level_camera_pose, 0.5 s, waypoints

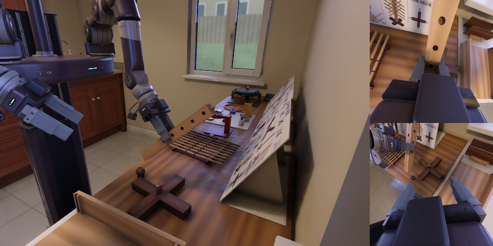R -268 185 447, 73 66 17, 24 -1 -97, 94. L -44 281 600, 54 73 -43, -51 -13 -85, 34. Base. Camera 469, 1 37 93, 100 -2 0
R433546362573566517524499403094 L489570400554573457449487415034 B500500500

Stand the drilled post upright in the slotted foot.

L483563385579524444443495418000
